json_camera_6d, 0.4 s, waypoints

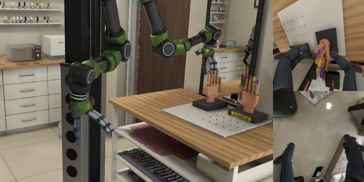R -159 165 1233, 43 90 5, 82 -36 -44, 126, tips 0 -75 146, 12 74 147, -12 74 147. L 434 -116 1990, 6 100 0, -30 1 95, 60, tips 0 39 145, 12 -38 147, -12 -39 146. Base. Camera 637, 4 -96 -27
{"right": {"position": [-0.159, 0.165, 1.233], "rotation": [0.382, -0.231, 0.895, 0.819, -0.363, -0.444], "gripper": 0.126, "thumb": [0.000, -0.075, 0.146], "index": [0.012, 0.074, 0.147], "middle": [-0.012, 0.074, 0.147]}, "left": {"position": [0.434, -0.116, 1.990], "rotation": [-0.952, 0.055, -0.302, -0.302, 0.014, 0.953], "gripper": 0.060, "thumb": [0.000, 0.039, 0.145], "index": [0.012, -0.038, 0.147], "middle": [-0.012, -0.039, 0.146]}, "base": [0.000, 0.000, 0.000]}

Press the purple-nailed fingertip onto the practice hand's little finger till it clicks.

{"right": {"position": [-0.159, 0.165, 1.232], "rotation": [0.382, -0.231, 0.895, 0.819, -0.363, -0.444], "gripper": 0.126, "thumb": [0.000, -0.075, 0.146], "index": [0.012, 0.074, 0.147], "middle": [-0.012, 0.074, 0.147]}, "left": {"position": [0.390, -0.125, 1.939], "rotation": [-0.952, 0.055, -0.302, -0.302, 0.007, 0.953], "gripper": 0.060, "thumb": [0.000, 0.038, 0.145], "index": [0.012, -0.038, 0.147], "middle": [-0.012, -0.039, 0.146]}, "base": [0.000, 0.000, 0.000]}
